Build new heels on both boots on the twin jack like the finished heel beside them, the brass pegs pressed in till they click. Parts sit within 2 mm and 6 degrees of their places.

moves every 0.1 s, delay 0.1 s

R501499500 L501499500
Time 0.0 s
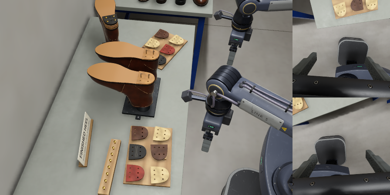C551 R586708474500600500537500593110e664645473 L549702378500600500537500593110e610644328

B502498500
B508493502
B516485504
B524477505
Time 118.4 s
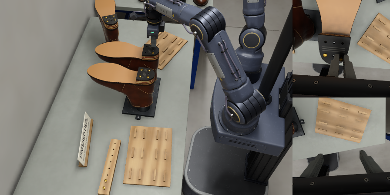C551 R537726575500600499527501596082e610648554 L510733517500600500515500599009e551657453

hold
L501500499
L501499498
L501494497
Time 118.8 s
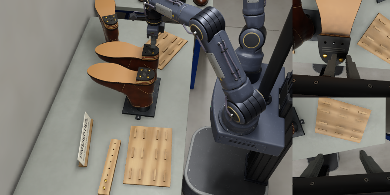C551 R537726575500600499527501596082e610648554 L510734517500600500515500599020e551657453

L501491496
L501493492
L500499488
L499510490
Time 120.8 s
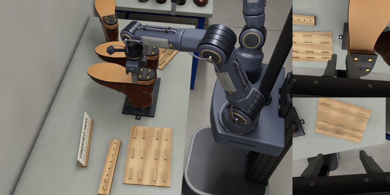C551 R537726575500600499527501596082e610648554 L487732455500600501516499599020e552650418

L481519443
L481522443
L482525443
L482527446
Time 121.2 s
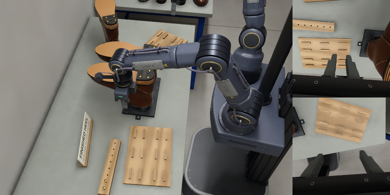C551 R537726575500600499527501596082e610648554 L478742431500600501516499599020e548653412

L482529446
L483531446
L483531448
L483533450
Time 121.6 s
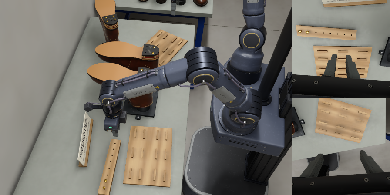C551 R537726575500600499527501596082e610648554 L469755408500600501516499599020e539660406

L484536449
L485538451
L486540455
L489536466
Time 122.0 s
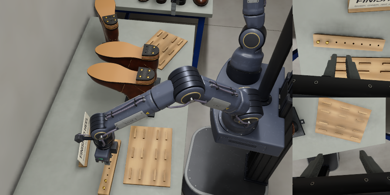C551 R537726575500600499527501596082e610648554 L462772387501600501515499599020e528674398

L492530477
L496522487
L499514495
L500506498
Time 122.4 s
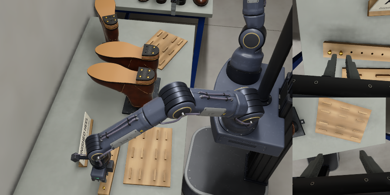C551 R537726575500600499527501596082e610648554 L459783380500600501515499599020e524682395

hold
hold
L501499501
hold
hold
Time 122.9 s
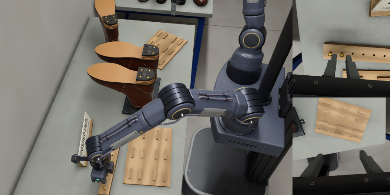C551 R537726575500600499527501596082e610648554 L459783380500600500515500599020e524683395

L501499501
L501499502
hold
hold
hold
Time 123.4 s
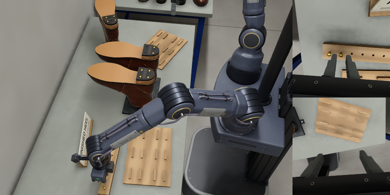C551 R537726575500600499527501596082e610648554 L459783380500600500515500599020e524683395

L501508500499501500500
L502516500
L502514500
L501506500500500501480
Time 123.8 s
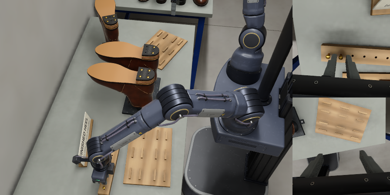C551 R537726575500600499527501596082e610648554 L459788380500600499516500599020e522685395

L501502500
hold
hold
hold
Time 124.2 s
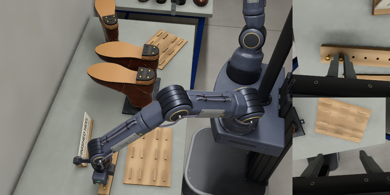C551 R537726575500600499527501596082e610648554 L459789380500600500516500599009e522685395

hold
L501498500
L501494500
L501487501
L501476502
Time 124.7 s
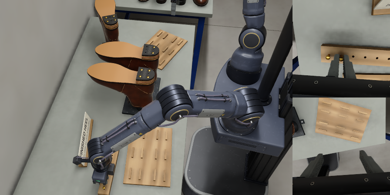C551 R537726575500600499527501596082e610648554 L459787380500600500516500599009e523684395

L502467506
L507462522
L512460539
L515462550
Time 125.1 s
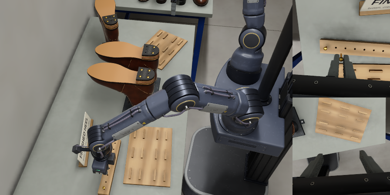C551 R537726575500600500527501596082e610648554 L462771389499600500516501599009e529672400

L516464553
L516467553
L516467552
L516467552
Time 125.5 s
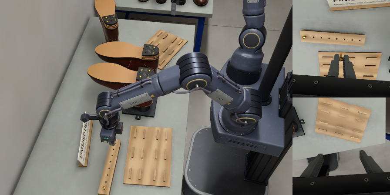C551 R537726575500600499527501596082e610648554 L469757412499600499516501599009e539660408

L516468552
L515468552
L516467553
L516466552
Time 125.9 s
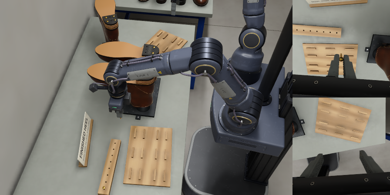C551 R537726575500600499527501596082e610648554 L476742435499600499516501599009e546653415

L516467551
L515468551
L516469554
L517474555
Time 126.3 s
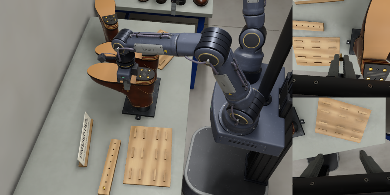C551 R537726575500600499527501596082e610648554 L484728458499600499516501599009e551650421

L517479556
L517487557
L518494559
L519501561
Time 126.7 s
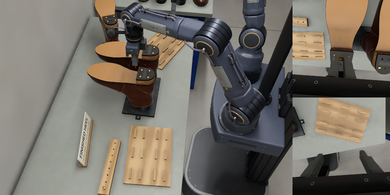C551 R537726575500600499527501596082e610648554 L492722483499600499516501599009e551651433

L518505559
L515508550
L512509538
L508508523501500500500
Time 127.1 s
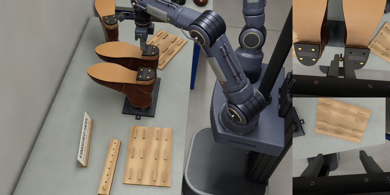C551 R537726575500600499527501596082e610648554 L499725505500600499516501599009e550655446

L505507514
L502504505
hold
hold
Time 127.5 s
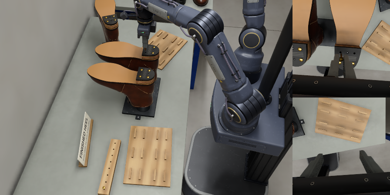C551 R537726575500600499527501596082e610648554 L500727509500600500516500599009e549656449

hold
hold
hold
L500499497
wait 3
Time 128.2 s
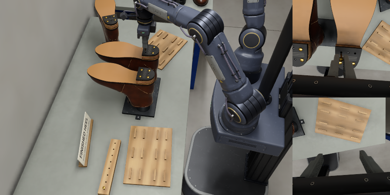C551 R537726575500600499527501596082e610648554 L500727509500600500516500599009e549656449

L501503499
L502506499
L502508499
L501508499
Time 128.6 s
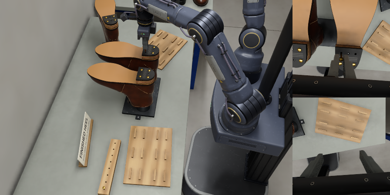C551 R537726575500600499527501596082e610648554 L500730509500600500516500599009e549656449

L500505498
hold
L501500499
hold
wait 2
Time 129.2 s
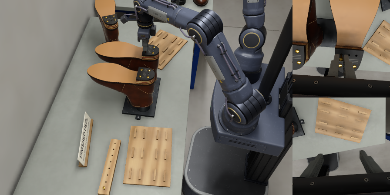C551 R537726575500600499527501596082e610648554 L500731509500600500516500599009e549657449

L501504499
L501508499501500500511
L500506498
hold
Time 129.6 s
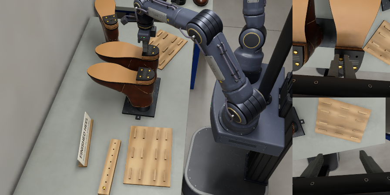C551 R537726575500600499527501596082e610648554 L500734509500600500516500599017e548657449

L501501499
L501499499
L501494498
L500490496
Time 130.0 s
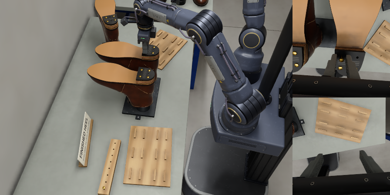C551 R537726575500600499527501596082e610648554 L500733508500600500516500599020e548657449

L500492492
L499499488
L499510490
L501519496
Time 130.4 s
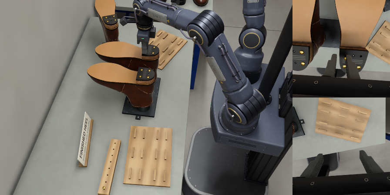C551 R537726575500600499527501596082e610648554 L500733505500600501516499599021e549656446

L501519498
L500514497
L500501495
L499492491498500499500
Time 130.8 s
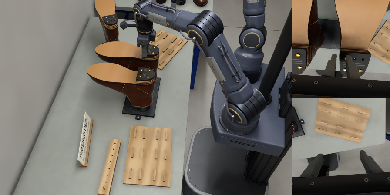C551 R537727575500600499527501596082e610648554 L500736505500600501517499599020e548656446

L496486480
L493484469
L488486452
L484488439
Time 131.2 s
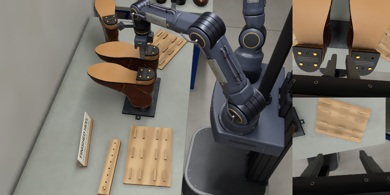C551 R537726575500600499527501596082e610648554 L496730493500600500516500599020e549653438

L482493433
L482499433
L482506434
L483513435
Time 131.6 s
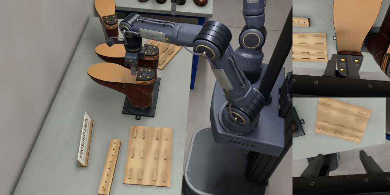C551 R537726575500600499527501596082e610648554 L486730464500600500517500599020e551651423

L484521437
L484526439
L484528442
L484530441
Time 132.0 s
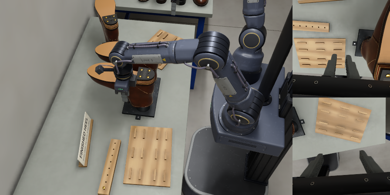C551 R537726575500600499527501596082e610648554 L478740437501600500517500599020e547653414

L484530441
L484531441
L485531442
L485531441
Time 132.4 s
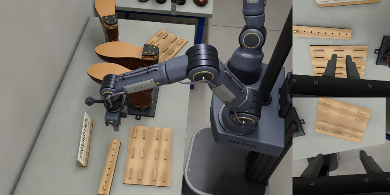C551 R537726575500600499527501596082e610648554 L470754412501600500517500599020e540659407

L484532441500499501500
L484533441
L485534444
L486536446
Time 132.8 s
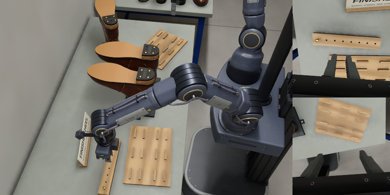C551 R537726575500600499527501596082e610648554 L462769387500600501516499599020e530672398

L489532459
L493527472
L496521484
L498513494
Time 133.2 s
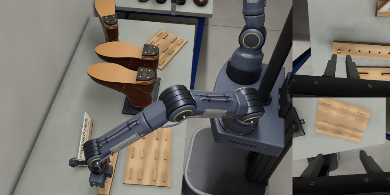C551 R537726575500600499527501596082e610648554 L458782373500600501516499599020e524684392

L500506498
hold
hold
L501499501
hold
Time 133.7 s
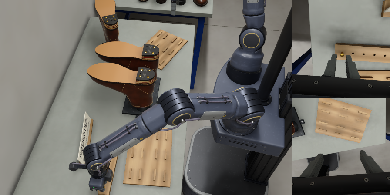C551 R537726575500600499527501596082e610648554 L458784372500600500516500599020e523685392

hold
L501499501
L501499502
hold
L501498501
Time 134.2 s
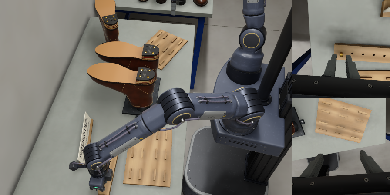C551 R537726575500600499527501596082e610648554 L458784373500600500516500599020e523685392

hold
hold
L501508501
L501516501499500500500
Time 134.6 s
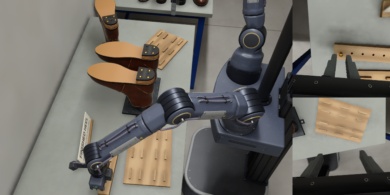C551 R537726575500600499527501596082e610648554 L458785373500600500516500599020e523686392

L501514500
L500507500500500500480
hold
hold
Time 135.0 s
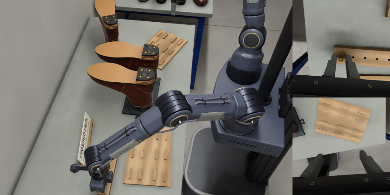C551 R537726575500600499527501596082e610648554 L458789373500600500516500599020e522688392

hold
hold
hold
L501498500
L501494500
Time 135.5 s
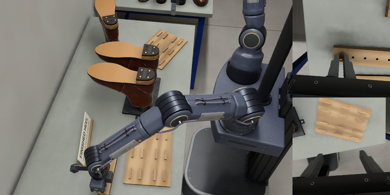C551 R537726575500600499527501596082e610648554 L458789373500600500516500599009e522688392

L501487500
L502477502
L503467506
L507460522
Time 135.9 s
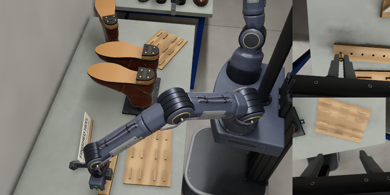C551 R537726575500600500527501596082e610648554 L458780374500600500516500599009e524682393

L511459539
L514459551
L515462553
L515463553
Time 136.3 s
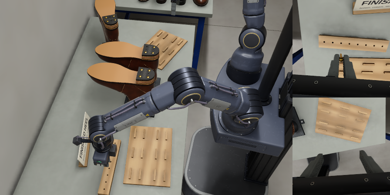C551 R537726575500600500527501596082e610648554 L464763394500600500516501599009e533667402

L515466552
L515466553
L516467553
L516467554
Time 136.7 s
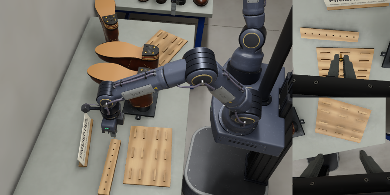C551 R537726575500600499527501596082e610648554 L471748417500600500516500599009e543657409

L515467554
L515467556
L515469554
L516470555
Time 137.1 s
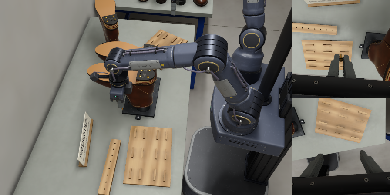C551 R537726575500600499527501596082e610648554 L478734441500600500516500599009e549652415

L516473555
L516476558
L517479559
L517484561
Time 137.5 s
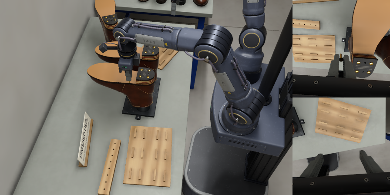C551 R537726575500600499527501596082e610648554 L486723466500600499516501599009e551650424

L517490561
L518497562
L518502561
L518506562
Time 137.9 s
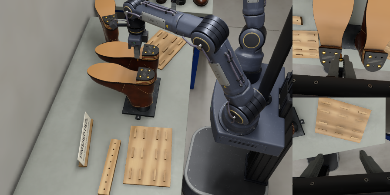C551 R537726575500600499527501596082e610648554 L494721493500600499516501599009e550653438

L517509560
L514510550
L510509537
L507507523
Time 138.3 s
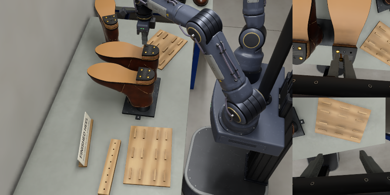C551 R537726575500600499527501596082e610648554 L500725515500600499516501599009e548659454

L505506513
L503503505
hold
hold
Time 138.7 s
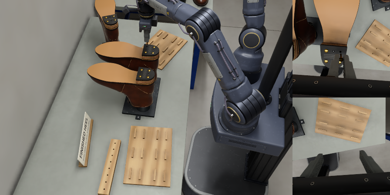C551 R537726575500600499527501596082e610648554 L502727519500600500516500599009e548660456

hold
hold
hold
L500499497
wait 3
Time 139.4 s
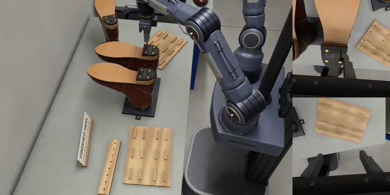C551 R537726575500600499527501596082e610648554 L502727518500600500516500599009e548660456

L500503499
L499507499
L499509499
L500508498
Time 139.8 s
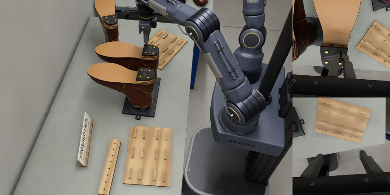C551 R537726575500600499527501596082e610648554 L501730519500600500516500599009e548661456

L501505498
hold
hold
L501505499
